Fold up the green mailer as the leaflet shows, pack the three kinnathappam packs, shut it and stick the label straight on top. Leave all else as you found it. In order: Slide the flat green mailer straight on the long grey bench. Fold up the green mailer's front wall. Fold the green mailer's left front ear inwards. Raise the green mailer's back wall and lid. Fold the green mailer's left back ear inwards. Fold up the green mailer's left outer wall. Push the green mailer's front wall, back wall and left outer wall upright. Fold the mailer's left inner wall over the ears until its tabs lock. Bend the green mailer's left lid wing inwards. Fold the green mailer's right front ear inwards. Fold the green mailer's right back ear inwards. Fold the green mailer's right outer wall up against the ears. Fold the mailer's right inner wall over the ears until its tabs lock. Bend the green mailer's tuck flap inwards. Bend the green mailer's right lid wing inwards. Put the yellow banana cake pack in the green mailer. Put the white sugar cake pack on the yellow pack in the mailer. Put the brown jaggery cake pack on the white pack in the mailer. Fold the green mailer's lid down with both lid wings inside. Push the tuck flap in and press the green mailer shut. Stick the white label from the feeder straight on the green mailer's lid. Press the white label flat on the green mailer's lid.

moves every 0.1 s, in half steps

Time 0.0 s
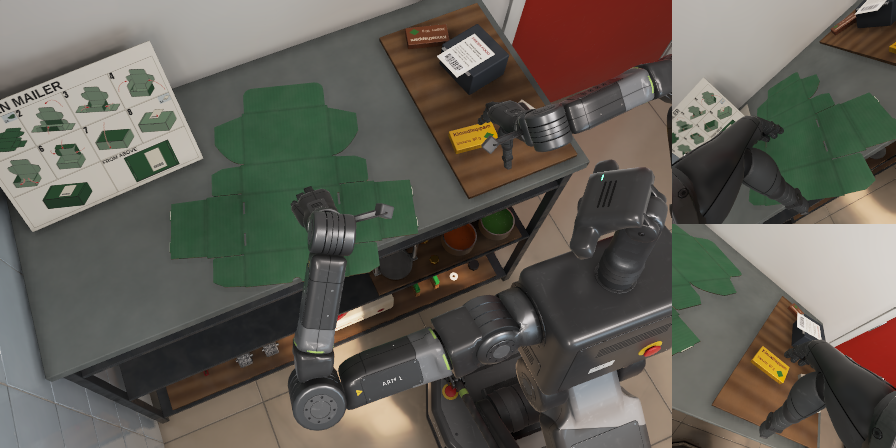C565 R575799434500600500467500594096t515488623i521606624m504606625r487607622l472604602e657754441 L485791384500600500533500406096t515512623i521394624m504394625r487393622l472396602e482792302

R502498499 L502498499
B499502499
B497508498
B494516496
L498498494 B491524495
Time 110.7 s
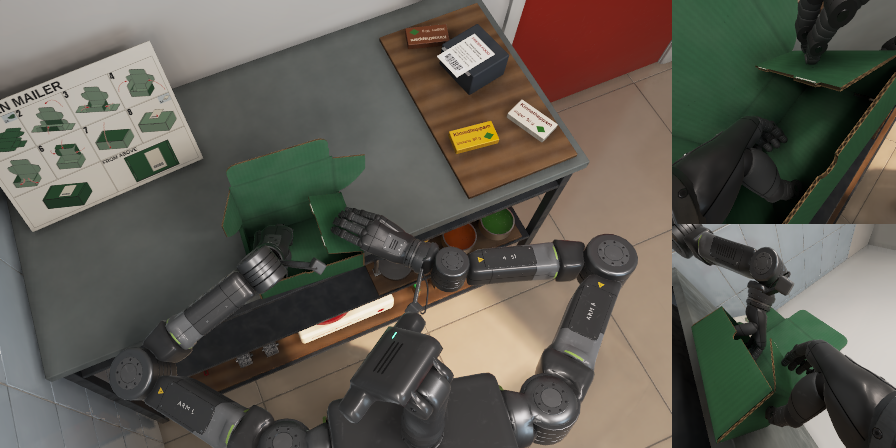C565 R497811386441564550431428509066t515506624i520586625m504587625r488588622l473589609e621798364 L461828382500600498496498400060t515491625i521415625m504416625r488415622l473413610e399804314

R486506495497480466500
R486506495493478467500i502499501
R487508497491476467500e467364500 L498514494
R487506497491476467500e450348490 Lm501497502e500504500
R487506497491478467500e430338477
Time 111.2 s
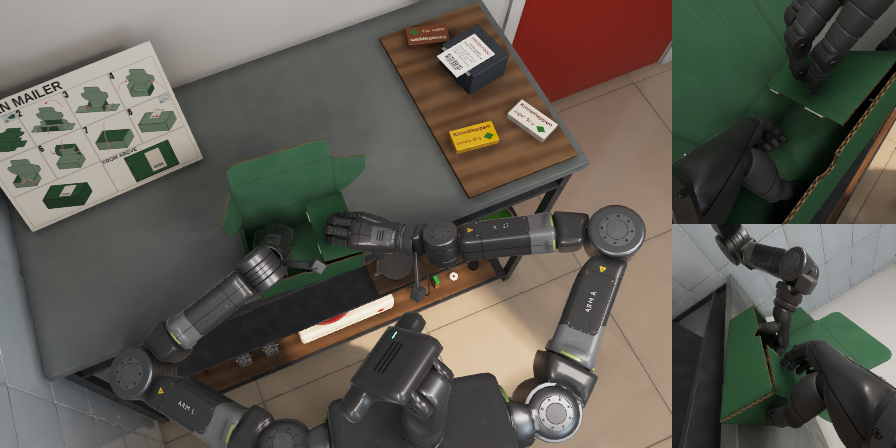C565 R494813385454581537413451496067t515505624i522586626m504587625r488588622l473589609e613767366 L461828382500600498496498400060t515491625i521415625m504416625r488415622l473413610e399804314

R487506497489478468500t502502501i500500499
R489508499486480469500i500501500 Li500502500
R492506500484480469500t503504501
R492506500482482470500e361396435
R492506500482482470500t502505500e388446459 Lm500497502
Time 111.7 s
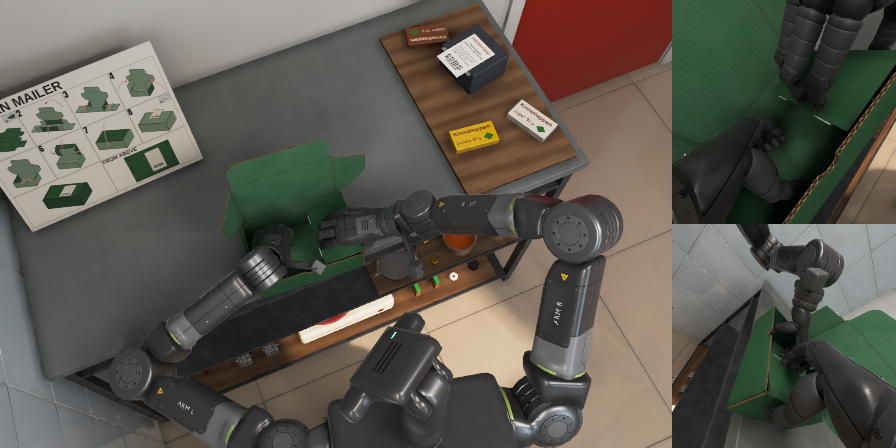C565 R493815385471594520405474484068t516504625i522587626m504587625r488588622l473589609e585731353 L461828382500600498496498400060t515491625i521416625m505416625r488415622l473413610e399804314

R493510498481480468500t500505500i499500500e415484483
R493512498481480468500t500506500e432504499
R493512496481480468500t499506500e440516510
R493512496482482470500e446522514
R495510495486488479500t498505500i500499499e461518510 Li500500501
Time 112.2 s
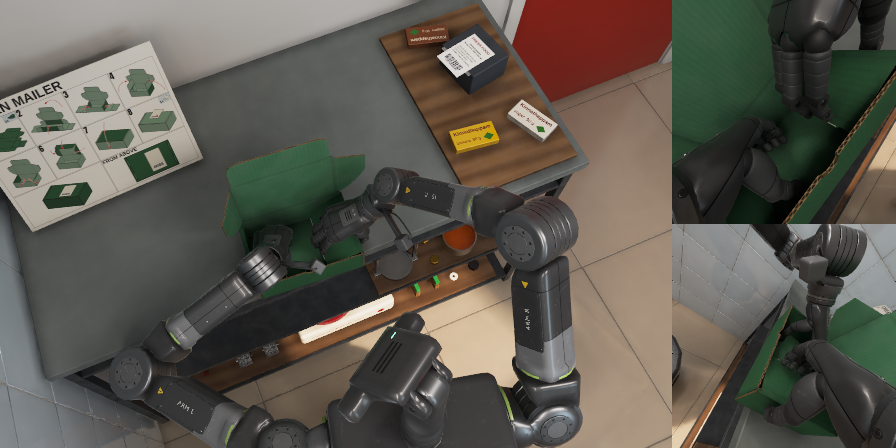C565 R492817384495600503404496471067t517505625i521588626m504588625r488588622l473589609e568731351 L461828382500600498496498400059t515491625i521417625m504416625r488415622l473413610e399804314

Rt498506500e481510505 Lm499497502
hold
Rt497506499m500499500 Li500499500m499497501
hold
R499504496t498501500i500493501m500495500r500496500l499497500 Li501499499
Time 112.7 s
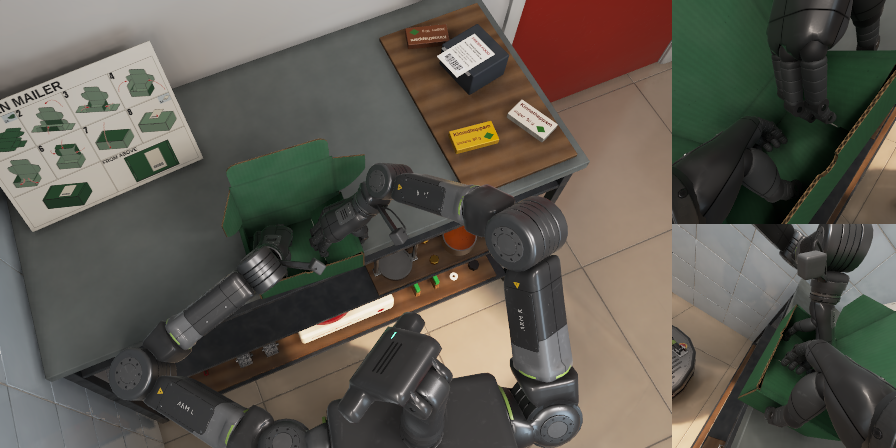C565 R492818384499600500405499469067t516506624i521587625m504588625r488588622l473589609e566731352 L461828382500600498496498400060t515491625i520417626m504415625r488415622l473413610e399804314

R501504498t499500500l499497500e508506508
R504502499r500496500l499498499e513508511
R506502500t500501500i500495500m500495500r500495500e515508510
R507502502501500498500m500495500r500495500e510506508
R507502502501500496500i500495499m500495500r500495500l500497499e505504505
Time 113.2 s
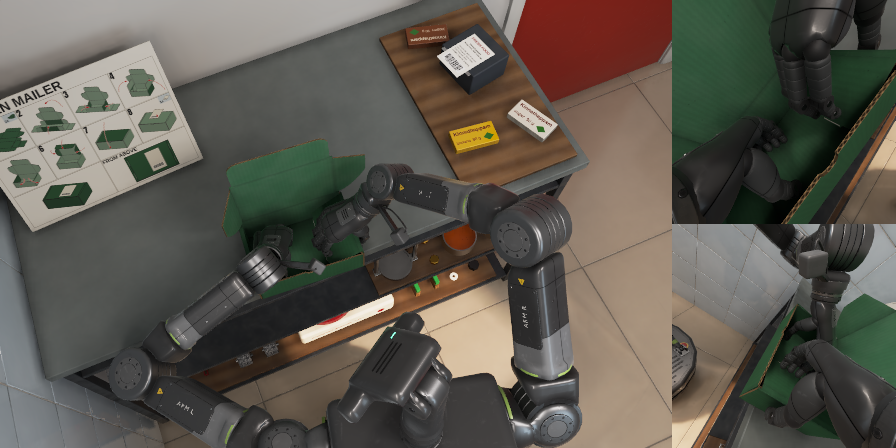C565 R493818384500600500405500469062t515505624i521581626m504583625r488581622l472585609e568733354 L461828382500600498495498400060t515491625i521416625m504415625r488415622l473413610e399804314

R507502504501500496500t500510501i500497500m500499500l500494500e503504503 Lm499498502
R507504504503500495500i500498500e501504504
R507504504503500495500t500510500i500497500m500498500r500497500l500496500e501504504 Li500499501
R507502504502500493500i500495499m500496499l500497500e499502502
R507502504i500493499m500495499r500496500l500497500e499504504
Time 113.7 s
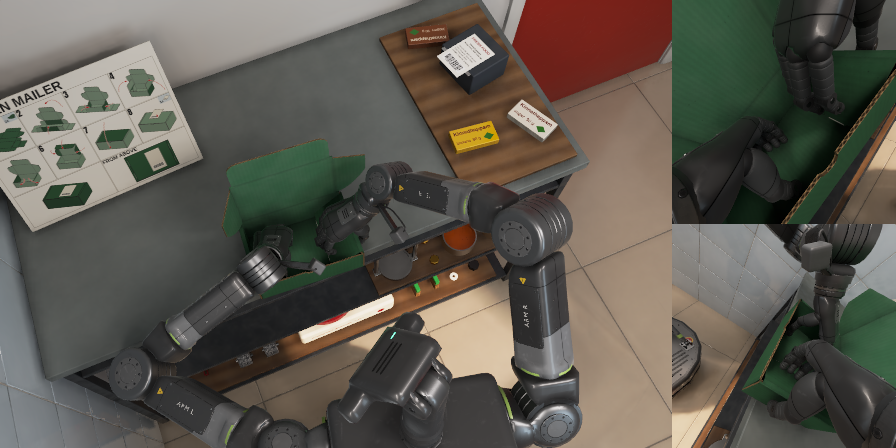C565 R495819385504600502405504469050t516514625i521579625m504581625r488576622l473578609e569733354 L461828382500600498495498400060t515491625i521416626m504415625r488415622l473413610e399804314

R505502503500500494500t499504499i500493499m500495499r500496500l500497500e499502502
R507502504502500493500t499504500i500493500m500496500l500497500e501504504 Li500499500
R507502504t500505500i500494500m500496501r500497500l500497500
R508502506503500495500i500494500r500497500l500497500 Lm499499502
R507502504503500495500t500505499m500497500r500496500l500496500e499502502
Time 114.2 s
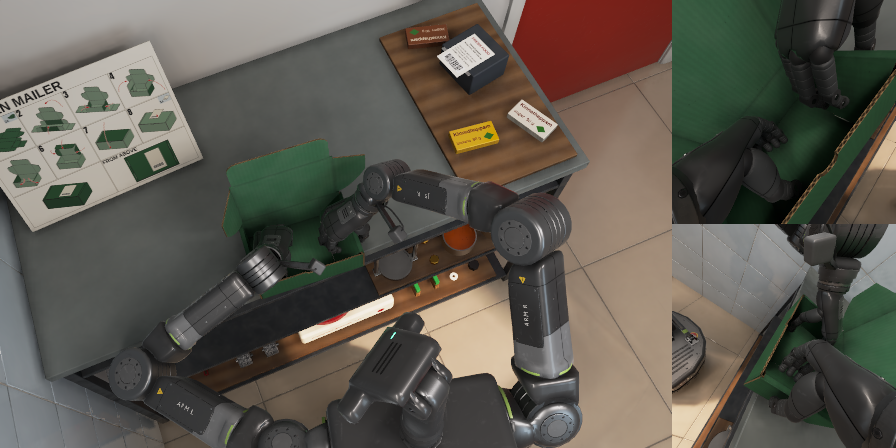C565 R496820386509600503405510469039t515520624i521573625m504575626r488571622l473573609e569734355 L461828382500600498495498400060t515491625i521416626m504415625r488415622l473413610e399804314

R507502504502500493500t500505499i500494499m500496499r500496500l500496500e501504504
R507502504500500494500t500505499i500494499m500496499r500496499l500496500e503506505 Lm499499501
R507500504r500498499e505506505 Li500499499
R507498504500500500500t500503500i500495500m500498500r500498499l500498500e512506507
R509498502i500495500m500498500l500498500e519506508
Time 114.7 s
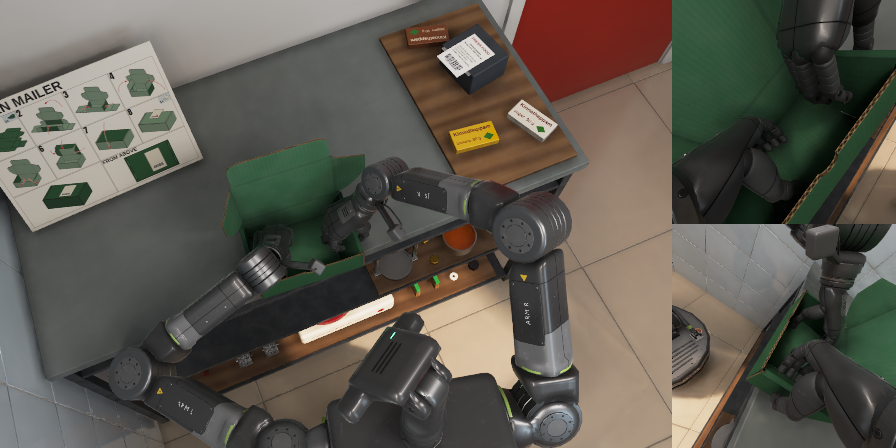C565 R497820387512599504406513469030t516526623i521570625m504571625r488568621l473568609e570735356 L461828382500600498495498400060t515491625i521415625m504415625r488415622l473413610e399804314

R509498502499500504500t500502500i500495499m500498500r500499500e521508509 Li500499500
R508498500t500503500i499494499m500497500l500498500e519510509 Li500500501
R509498502499500504500i499494499m500497500l500498500e519510509
Ri500494499m500497500l500498500e517510510
R504498501499500502500t500502500i500493499m500497500l500498500
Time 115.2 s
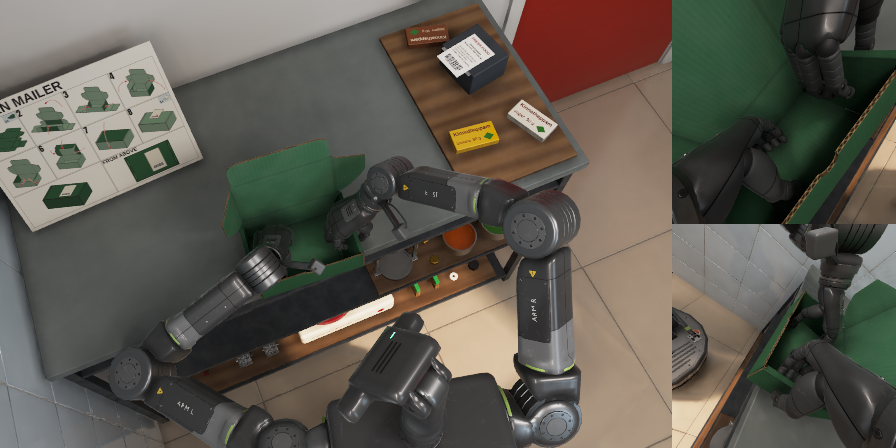C565 R498820388509599504406510469024t516529623i521568625m504569625r488567621l473565609e574737358 L461828382500600498495498400060t515491625i521415626m504415625r488415622l473413610e399804314

Rm500497500l500498500 Li500501500
Rt500502499i500494499m500497499l500498500
R502498499t500502499i500494499m500497499l500498500 L502498499500500500500
Ri500494499m500497499l500498500
Rt500503500i499494499r500499500
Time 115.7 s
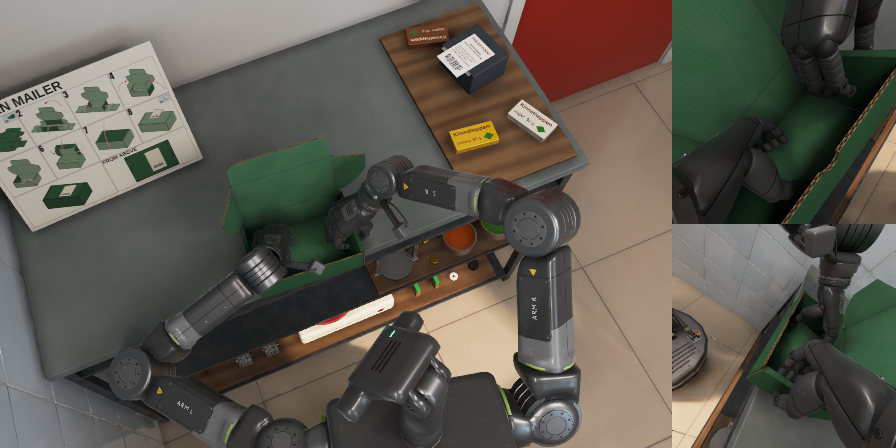C565 R498820388509600503406510469020t516530623i521564625m504565625r488567621l473562609e575738359 L461828382500600499495499400060t515491625i521416626m503415626r488415622l473413610e398804314

Rt500506499 Lm500499501
Rt500507499i500494499
R503498497501500502500t501509498i500493498m500498500r500499500l500499500 L501502496496500501500
R507496496496500509500t501510498i500492498m500497500e529518515 L500510494492500502500m501500500
R510496497494500518500t501511497i500491498m500496500r500499500l500498500e554530523 L500516492490500501500
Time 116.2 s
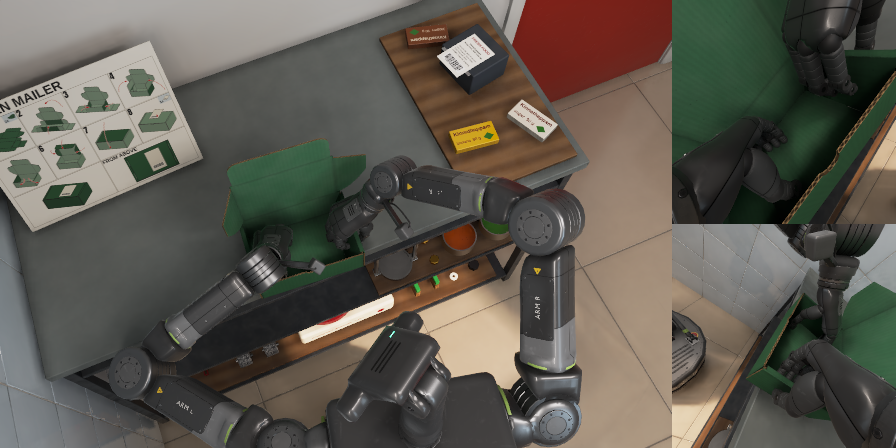C565 R498820388505600502405506469017t516532623i521564626m504564625r488566621l473561609e577739360 L461828382500600497495497400061t515491625i521416626m504414626r488415622l473413610e399804315

R512496499492500523500t501512496i500490497m500496499r500499500e560538525 L500516492m500501500
R510496499492500525500t501513496i499488497m500494499r500498500l500498500
R508496500492500525500t501513496i499487496m500493498 Lm500503501
R508494500492500525500t502514496i499486496r500498500
R508494500492500525500t502515495m501493497r500498499
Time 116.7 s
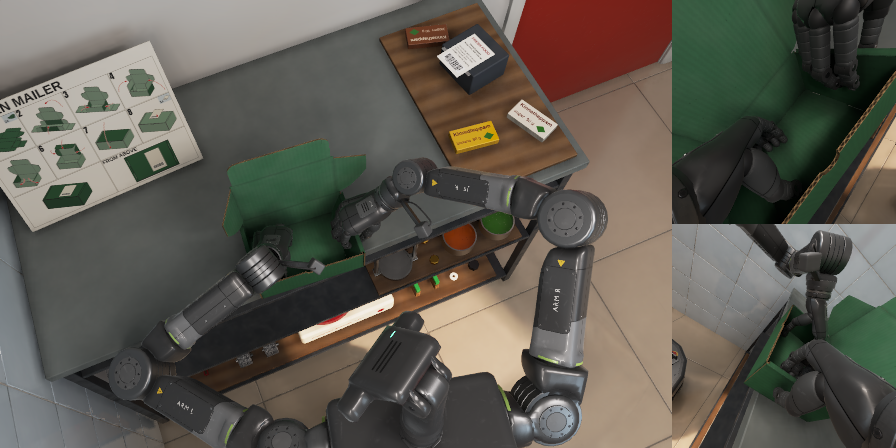C565 R499819388485599495406484469014t515534623i521563626m503563626r488564621l473560609e590748365 L461828381500600497495497400061t515491625i521416626m504413625r488415622l473413610e398804314

R506494500493500520500t503516494i499486495m501493497 Lm499504501
R506496500495500514500t503518494i499485495m501493497r500498499
Lm499505501
Rt503520493i500484495m500492497r500499500
Rt504521492i500483494
Lm499506501
Rt504523491i499482493m501491497r500498500l501497499
Lm499507501
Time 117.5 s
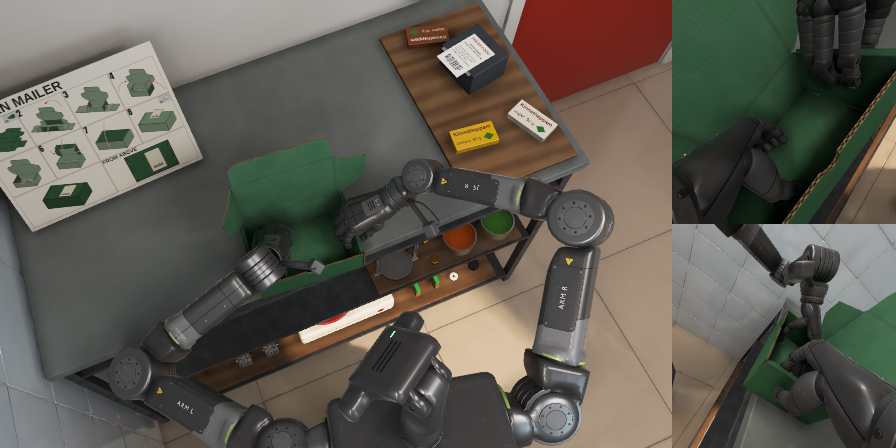C565 R499819388477597493408476469013t515534623i522562626m504563626r488563621l473561609e596753367 L461828382500600497495497400061t515491625i521416626m504414625r488415622l473413610e398804314

R504496499497502505500t504525489i498480492m500490496r500497499
R506496498495500514500t504526489l500497499 Li500499500
R506496500494500518500t504527488i498479492r500497499 Lm499507500
R507494502495502520500t505528488m501489496 Lm499508500
R507494502493502520500t505529487i499478491m501489495 Li500499499
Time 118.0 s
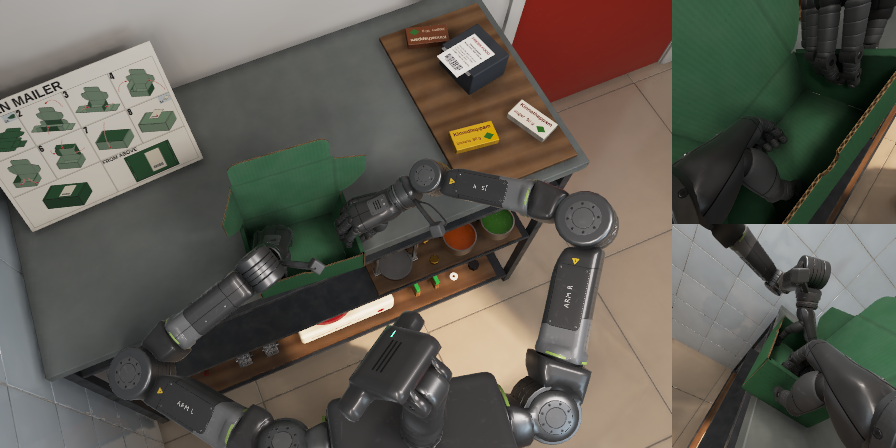C565 R500819388468594489411466470012t515535623i520562626m503562626r487563621l472562609e600759368 L461828381500600497495497400060t515491625i521416625m503416625r488415622l473413610e398804314

R507494502493502520500
R507494502496502516500t505531486i500477491 Lm500505501
Lm501504501
Rt506532484i499476490m501488494r500496499 Li500500501
hold
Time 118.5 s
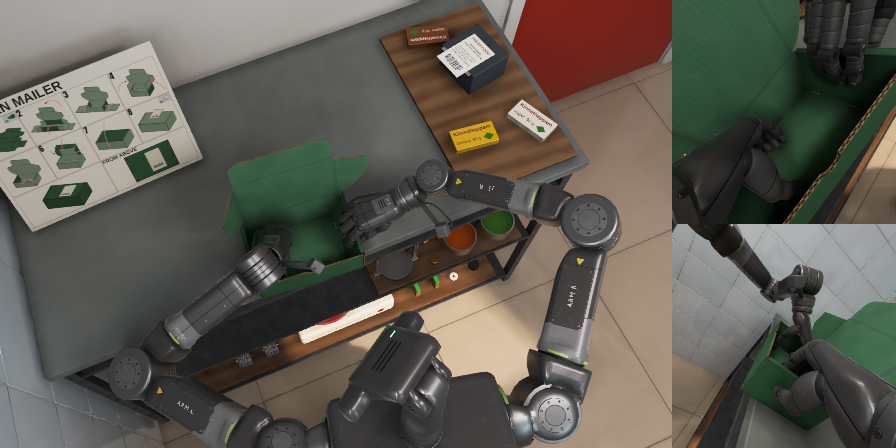C565 R500819387460591486414458471012t515535623i517562626m504562626r487563622l472563610e604764369 L461828381500600497495497400059t515491625i521415625m504417625r488415622l473413610e398804314

Rt505534483i499475489m501487494r501495499l501494499 L500514494m500503501
Lm500503501
Rt506535482i504474489
R502496501500504500500 Lm500502501
R500500500505502486500
R497502497509502473500i498475489r500495498 Lm500501501
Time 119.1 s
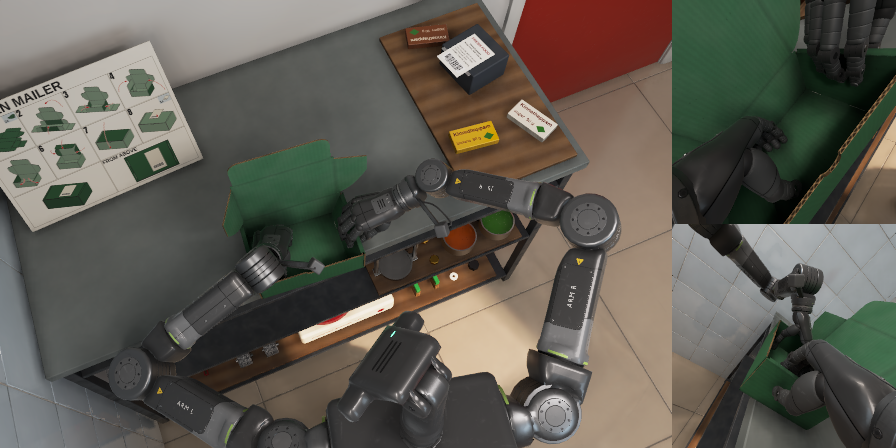C565 R500819388462592488413460470012t517535623i523561626m505562626r488562622l473562610e603762369 L461828382500600497495497400059t515491625i521416625m504418625r488415622l473413610e398804314

R497506495511502464500 Lm500500501
R497512497511502462500
R496516499513502462500 Lm500500501
R496520501513502462500t506537481r500498500
R498524501512502460500m500490496l499499500e428454480
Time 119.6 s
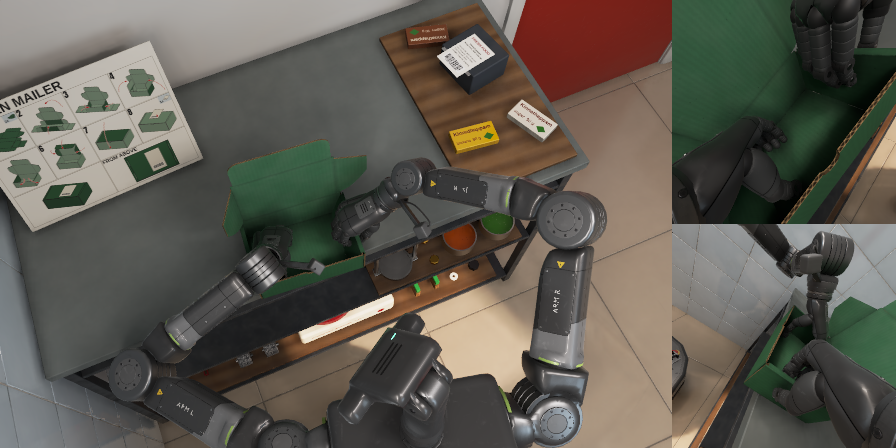C565 R499819387488599497406487468012t515533624i516560625m504560624r488560621l473558609e588746364 L461828381500600497495497400060t515491625i521415625m504416625r488415622l473413610e398804314

R498528501512502460500t505538480m500490496r500497499e428468484 Lm500500501
R501532502512502458500e428478486 Li500502500
R501534502512502458500i504479491r500497499l501499500e429486488
R503538503513502455500e427492488 Li500503500
R505540503510502460500e435498490
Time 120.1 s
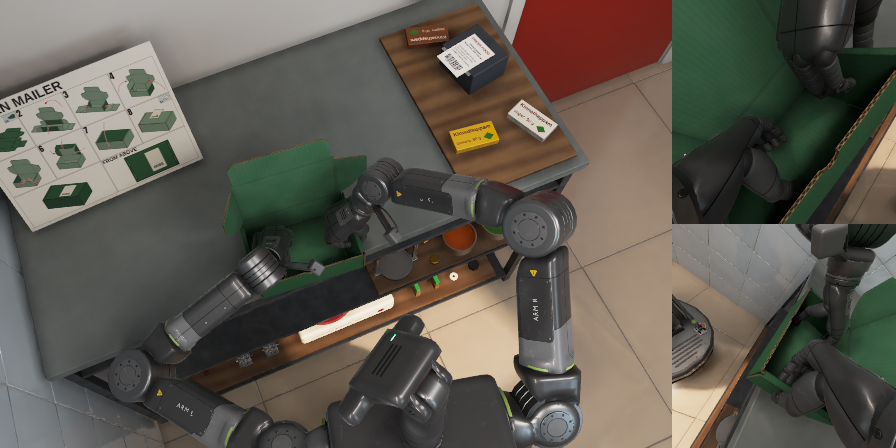C565 R497820387520598508407522469015t516528625i516556623m504559623r488556620l473556609e572740360 L461828381500600497495497400061t515491625i521414625m504415625r488415622l473413610e398804314

R509538504507502471500e453504496 Li500504500
Re473506499
hold
Lm500502502
hold
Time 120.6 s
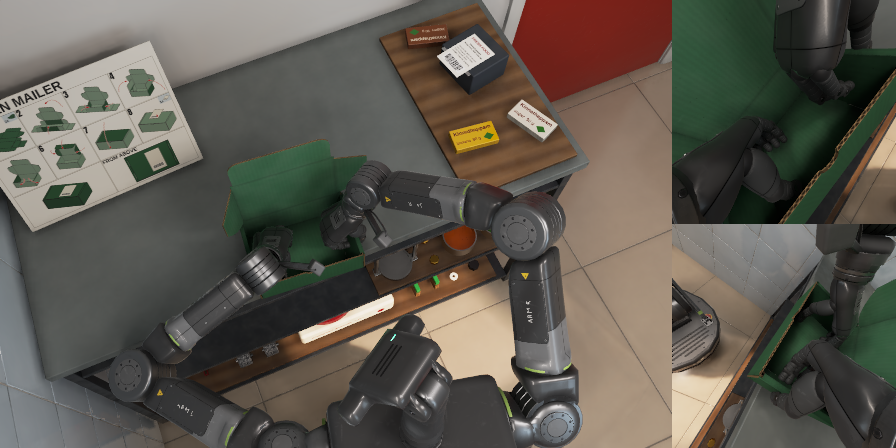C565 R497820387526596511409528470016t516527624i516557623m504560623r488557620l473556609e569739359 L461828381500600497495497400060t515491625i521415625m504415625r488415622l473413610e399804314

hold
R514540505502500477500e463508500
R512546505506502467500e451514501 Li500499500
Re454512500 Li500498500
R516544504502502477500
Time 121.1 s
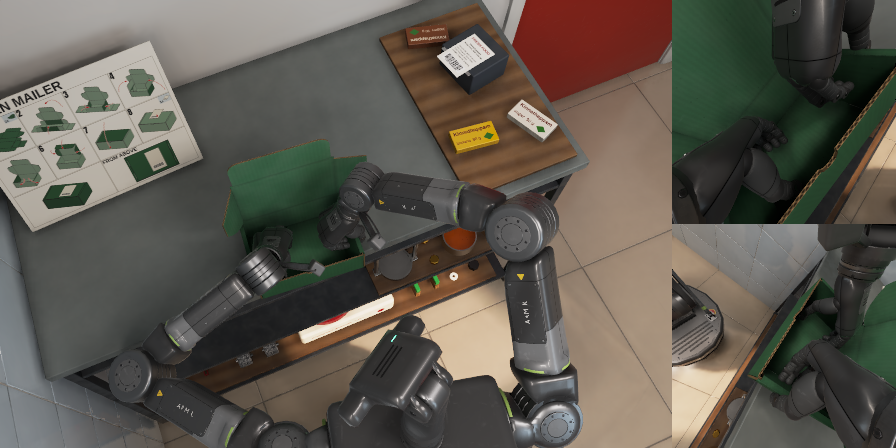C565 R497821387532594513411534471018t516525624i516557623m504559622r488556620l473556609e567740360 L461828381500600497495497400060t515491625i521417625m504415626r488415622l473413610e399804314

R516544506 Lm500503501
hold
hold
R516534504498502492500t501525493i503490497m500495499e501514510
R516524504495502503500t499500500i500499500m500499500e533526522
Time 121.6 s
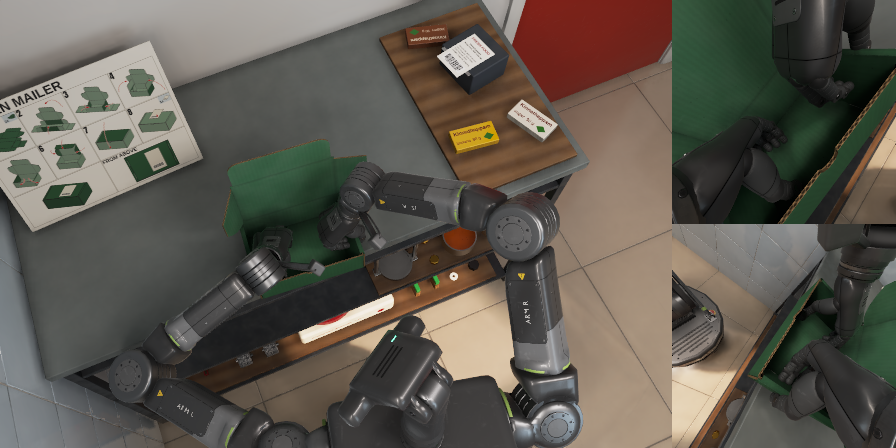C565 R497821387530595512410532471018t516525624i517557623m504559622r488556620l473556609e569741361 L461828381500600497495497400060t515491625i521416625m504415625r488415622l473413610e399804314

R515514502491502513500t500499500i499501500m500501500r500501500l500501500e551534528 Lm500503501
R513504501491502519500t500498500i499502500m500502500r500502500l500502500e557536526
R508490500490502525500t501498500i499502500m500502500r500503500l500503500
R506478498489502528500t500498500 Li500498500
R504460501491500521500 Li500497500m499500501
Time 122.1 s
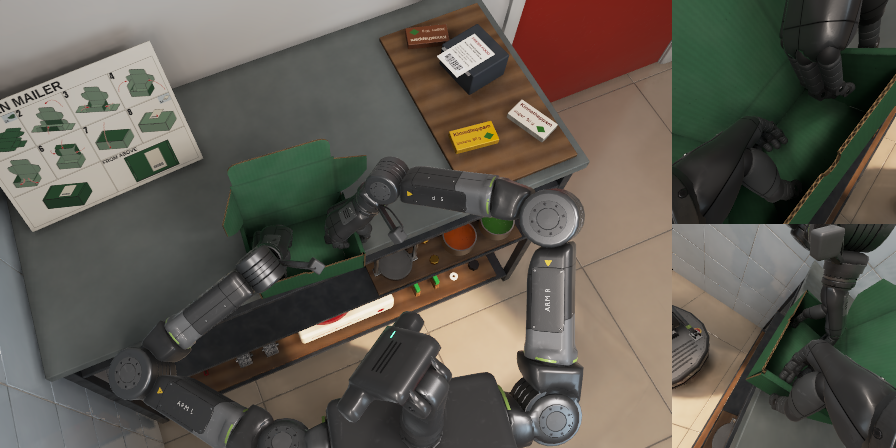C565 R497819387510599504405510470024t517523624i516561624m503562622r488560620l473559609e584749366 L461828381500600497495497400058t515491625i521418625m504417625r488415622l473413610e398804314

R505448505495500514500
R504440509498500509500 Li500496500m499499501
R502444508498500509500i500498499
R484460502498500507500i500500499l500501500
R469484494t500501500i500502501m500501501r500502500l500502500 Li500496501
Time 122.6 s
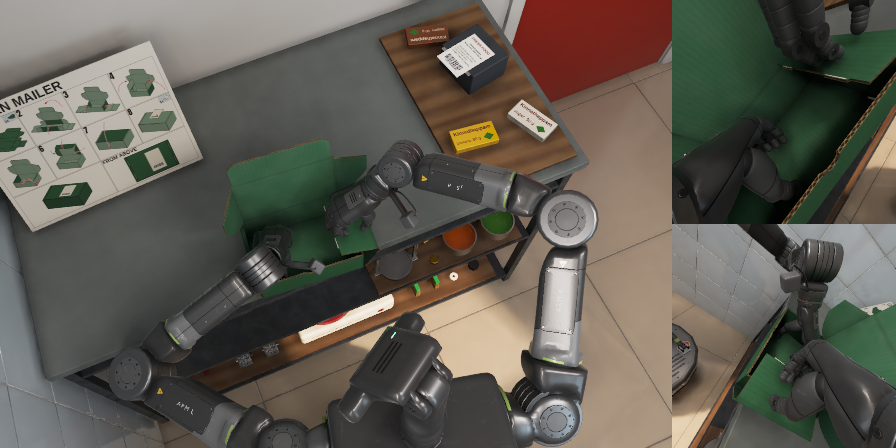C565 R497807388500600501405500470024t516522624i516559623m503561622r488560620l473559609e588748365 L461828381500600497495497400059t515491625i521416625m503417625r488415622l473413610e398804314

R471498493t499503500i502505502m500503502r500506501l500508500 Lm500499502
Rt499503500i502506502m500504502r500507501l500509500
R499500498t499503500i503505501m501504502r500505501 Li501496500
Ri503503501r500503501l499504500 Lm500499501
Lm500498501
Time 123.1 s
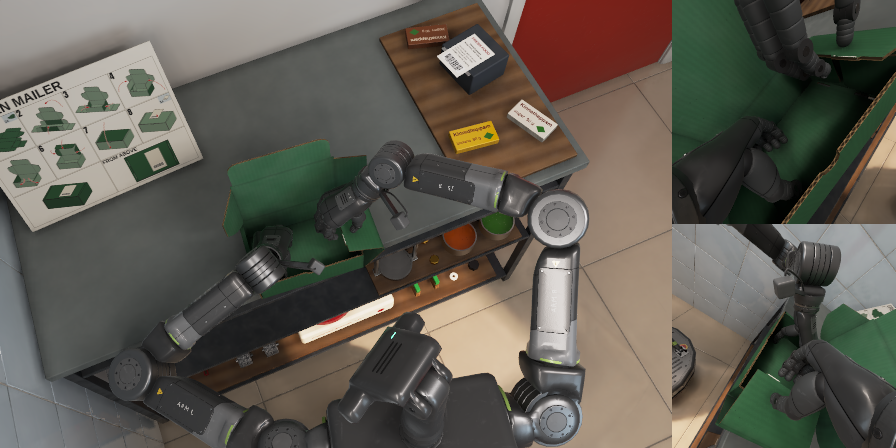C565 R493806387500600500405500469026t515525624i519566625m504566625r488567621l473569609e585748366 L461828381500600497495497400059t515491625i521416626m504417625r488415622l473413610e398804314

Rt500502500
Lm500498501
R502502501
Lm500498501
hold
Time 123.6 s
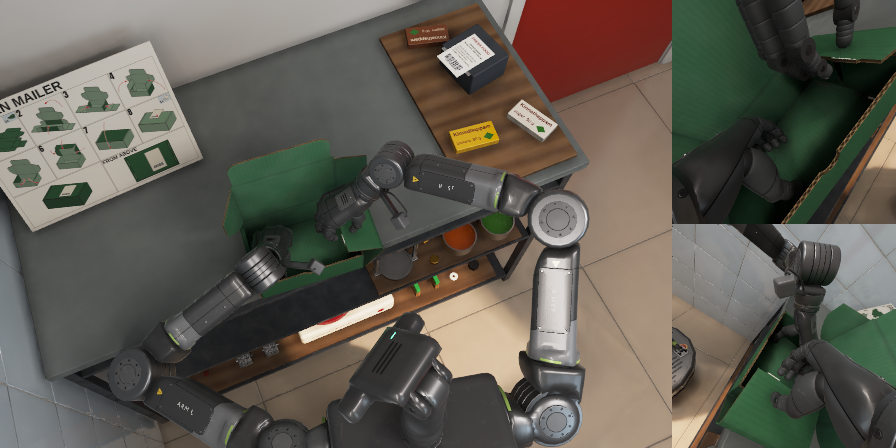C565 R493807387500600500405500470025t515527624i520567625m504567625r488568622l472570609e585748366 L461828381500600497495497400060t515491625i521416626m504416625r488415622l473413610e398804314

R502500499
Li500497499m500497501
hold
R515498502498500509500t500494500i500505500m500505500r500505500l500505500
R540494510494500522500t500487500i500511500m500511500r500511500l500510500 Li499497500
R562492515488500534500t500484500i500514500m500514500r500512500l500514500
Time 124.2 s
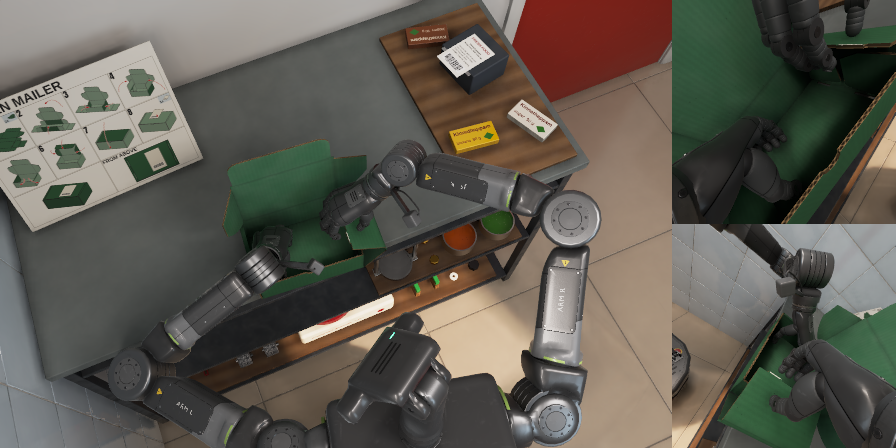C565 R497806388491600498405491470041t515519625i521574626m504574625r488575622l472577609e591751366 L461828381500600497495497400060t515491625i521414625m504416625r488415622l473413610e398804314

R571492517487500538500t500490500m500511500r500510500 Li499499501
R564496514487500538500
R551502511487500537500i500502500 Lm500496502
R535512507487500537500
R522520505487500538500 Li500499500
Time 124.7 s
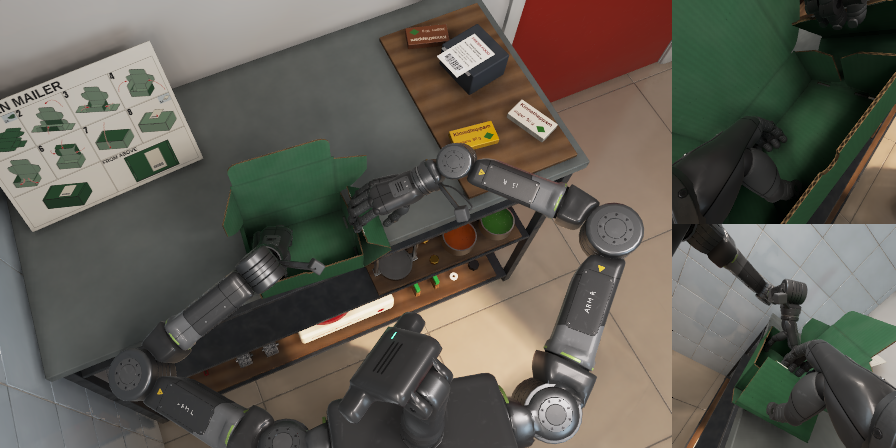C565 R509806391462592488412461472056t515511624i521582626m504582625r488582622l472585609e613768367 L461828381500600497495497400060t515491625i521415625m504416625r488415622l473413610e398804314

R513526503487500538500
R509528502487500538500
R504528501489500536500 Li501500500
R499526498490500532500
R479524491 Lm501495502
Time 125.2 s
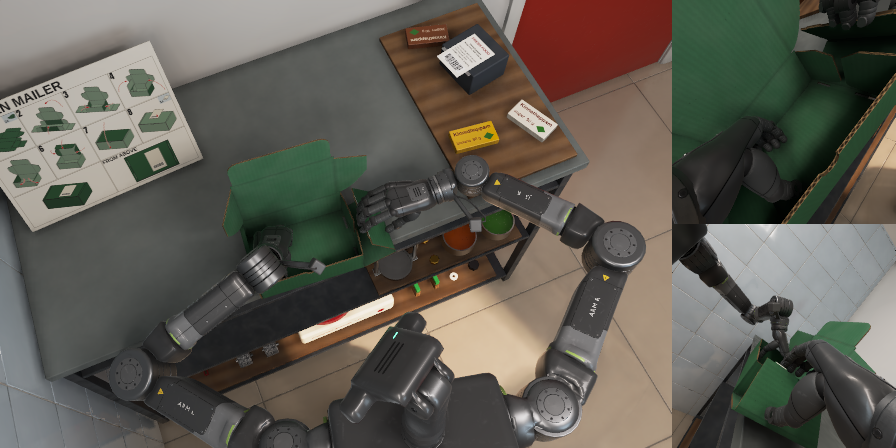C565 R511812391435573480430432478062t515505624i521583626m504583625r488582622l472585609e620788365 L461828381500600497496497400060t515491625i521415625m504417625r488415622l473413610e398804314

R450520482501498496500t500509500i500498500m500499500r500496500l500496500
R434510476507498480500t501516499i500494499m500497499r500501500l501500500
R443504480510500468500t501522497i500489499m500494499r500501500l500501500
R457504485511500464500t500497500i500502500m500501500 Li499501501m500494502
R463502487513500462500t499489501
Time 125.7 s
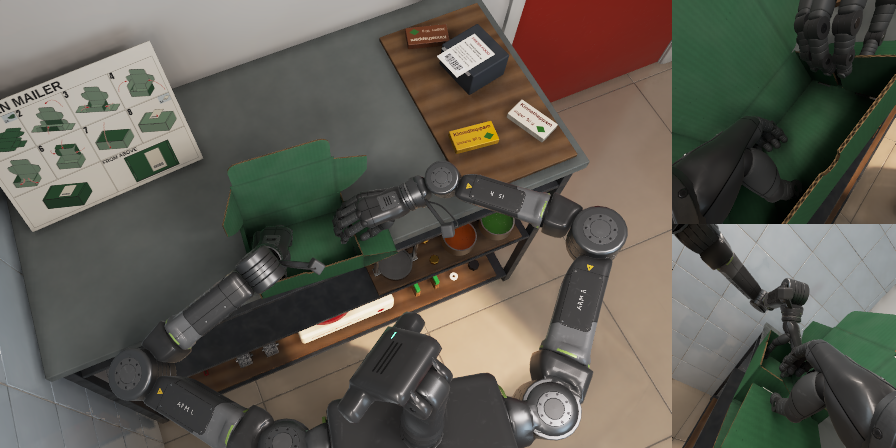C565 R499815387452586485418450473043t516521623i521578625m504580625r488582622l472585609e611780370 L461828381500600497495497400060t515491625i521415626m504416625r488415622l473413610e398804314

R468504490513500462500t499483502 Li499501500
R475506492513500462500t499488500
R482508494513500462500t499492500
R486508495513500462500 Li499502500
R488508495513502463500t500498500 Lm500493502
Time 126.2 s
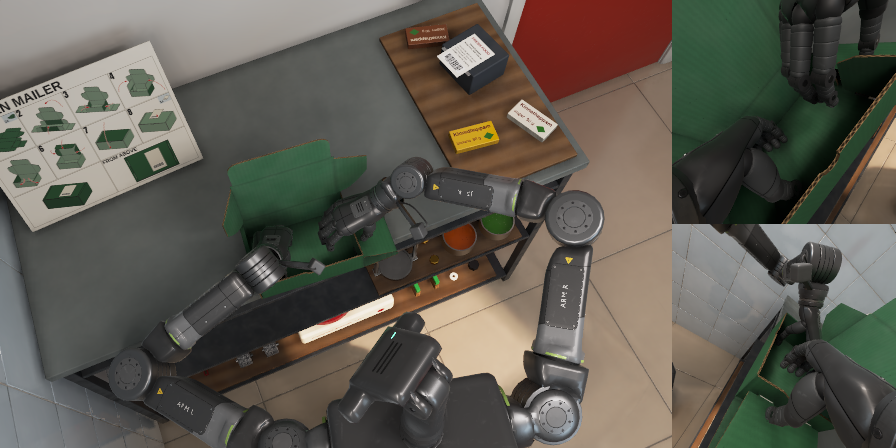C565 R494817386483598495406483470061t514506624i521582625m504582625r488583622l472585609e595760370 L461828381500600497495497400060t515491625i521415625m504416625r488415622l473413610e398804314

R491510496513502463500t500501500
R493508498511500470500t500502500
Rt500503500
R500500500501500496500t501504500 Li500502500
Rt501504500
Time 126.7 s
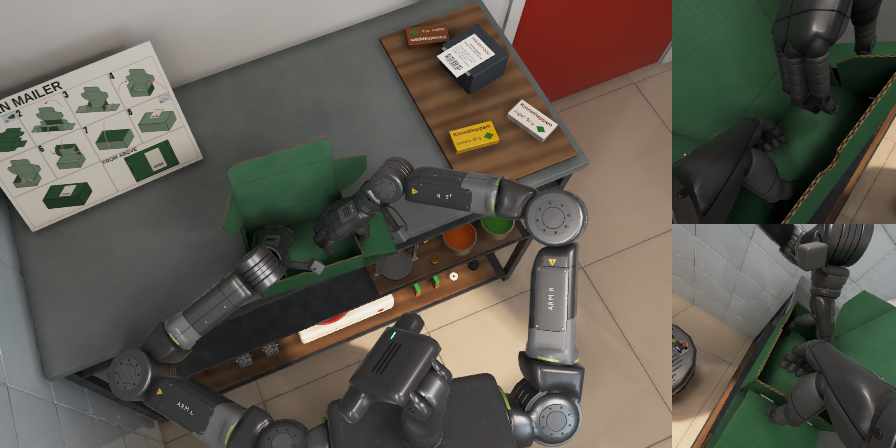C565 R494819386500600500405500470059t515508624i521582625m504582625r488583622l472585609e585751367 L461828381500600497495497400060t515491625i521415625m504416625r488415622l473413610e398804314

Rt501504500 Lm500492502
Rt500504500 Li500502500m500492501
Rt500505500
hold
Rt501505500 Li500503500
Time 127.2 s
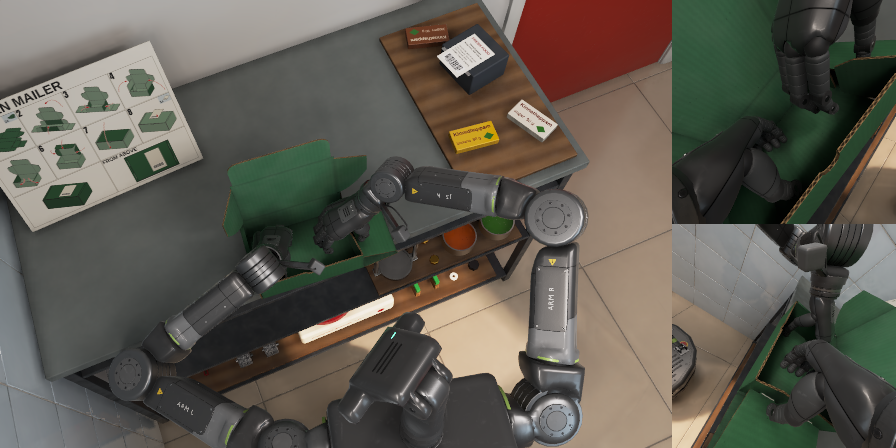C565 R494819386500600500405500470057t515510624i521582625m504582625r488583622l472585609e585751367 L461828381500600497495497400060t515491625i521415625m504416625r488415622l473413610e398804314

hold
Rt501502500i500502500m500502500r500502500l500502500
R499484498t501495500i500508500m500508500r500508500l501504500 Lm499492502
R499464498t501487500i500513500m500513500r500513500l501508499 Lm499491502
R499448498t500481500i500514500m500514500r500514500l501510497
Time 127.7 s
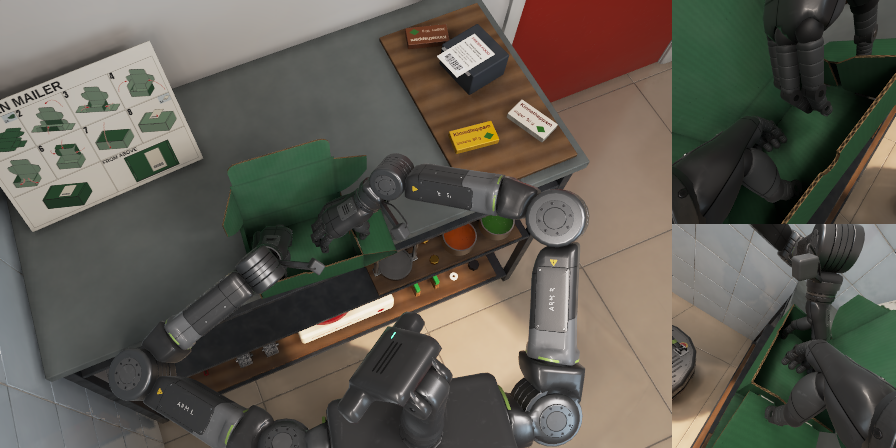C565 R494814386500600500405500470074t516503625i521592626m504592625r487593622l473592608e585750367 L461828381500600497495497400060t515491625i521415625m504416625r488415622l473413610e398804314

R502446499t500482499r500510500l500508497
R502446499t500488498l499506497 Li501504500
R504448501499500502500t500498499i500501500
R513454503497500511500t500504501m500501500
R522462506493500520500t500505501l500500501
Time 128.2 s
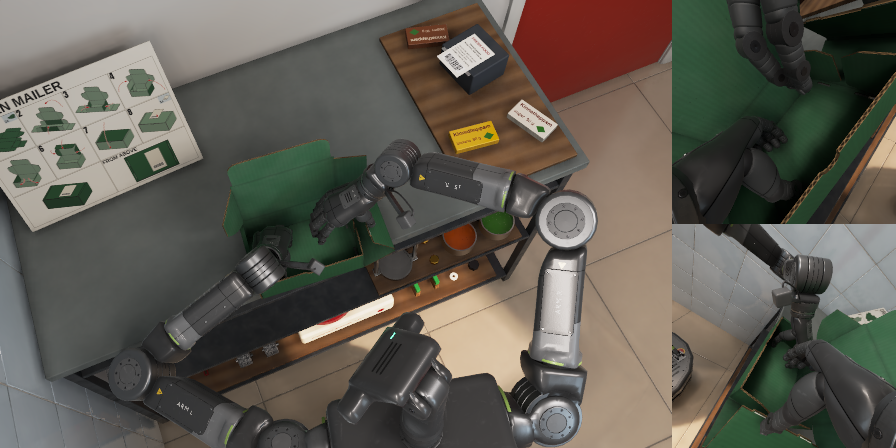C565 R495802386495600499405495470093t515491624i521599625m504599625r487600622l472599605e587746364 L461828381500600497495497400060t515491625i521416625m504416625r488415622l473413610e398804314

R531468508491500529500l501498501
R536472511488500534500l501500500 Lm499491502
R538474511487500537500l500501499
R538476513487500537500 Li500502501
R529482507493500527500
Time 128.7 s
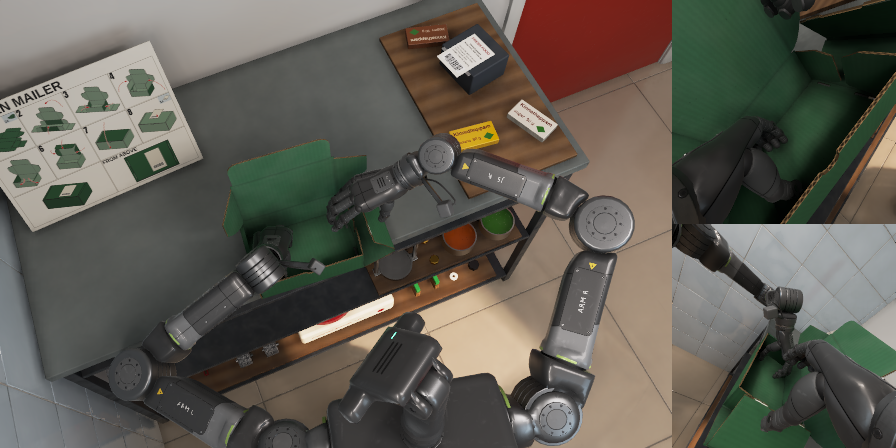C565 R502795388467594490411465472090t516494624i521599625m504599625r487600622l473596606e605757366 L461828381500600497495497400059t515491625i521417625m504416625r488415622l473413610e398804314

Lm500490502
Li500501500
hold
hold
R517502508493506512500 Li499501500m500492502
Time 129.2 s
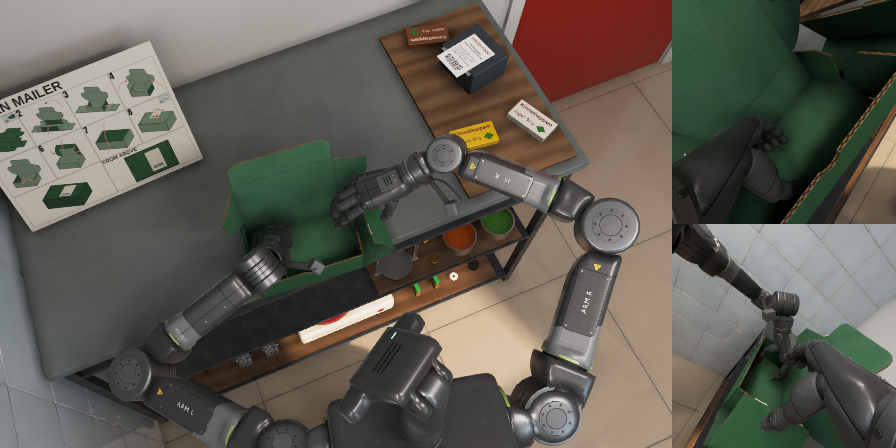C565 R503795388464592489412462472090t516494624i521599625m504599625r487600622l473596606e608759366 L461828381500600497495497400060t515491625i521417626m504415625r488415622l473413610e398804314

R535504514486512526500
R546508519482514534500 Li499500500
R546508517482514534500
R544508517482514534500
R541510516482514534500e556564477 Lm500493502
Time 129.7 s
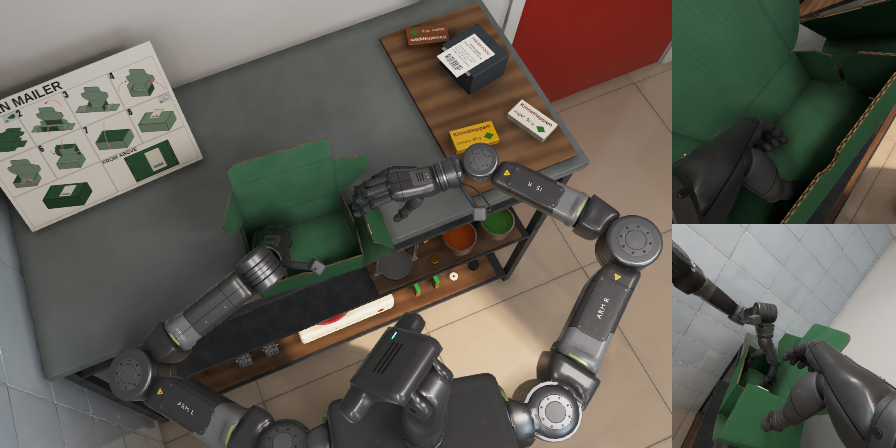C565 R513796392438576482424436490090t516494624i521599625m504599625r487600622l473596606e622774363 L461828381500600497495497400060t515491625i521417626m504415625r488415622l473413610e398804314

R541512516482514534500 Li500499500
R537518513482514534500
R532540510481514532500
R525566508483514531500
R518584506483514531500
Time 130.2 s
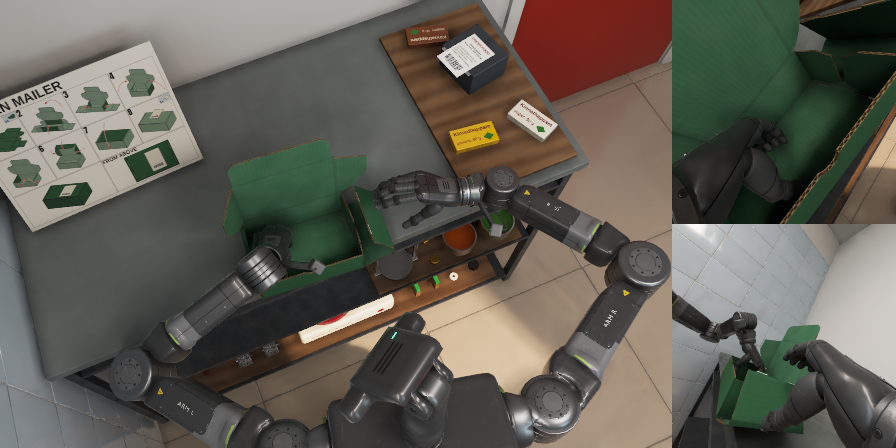C565 R520803395419555481443419508090t516494624i521599625m504599625r487600622l473596606e632793357 L461828381500600497495497400060t515491625i521417626m504415625r488415622l473413610e398804314

R509586502485512529500 Li500498500m500494502
R489558497489508520500
R468520490 Lm501494502
R455492487 Li500497500
R455484485 Li500497500
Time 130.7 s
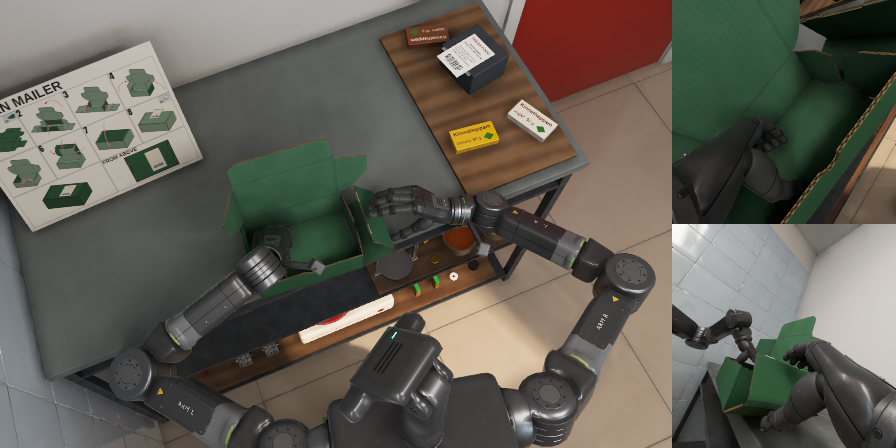C565 R515813394411542483455412517090t516494624i521599625m504599625r487600622l473596606e630807356 L461828381500600497496497400060t515491625i521416626m504415625r488415622l473413610e398804314

R457478486503498497500 Li500498499
R459474486507496494500 Lm500495502
R459476486512490491500
R456478483517484487500t499501500 Li500501501
R454484483521480484500 Li500501501
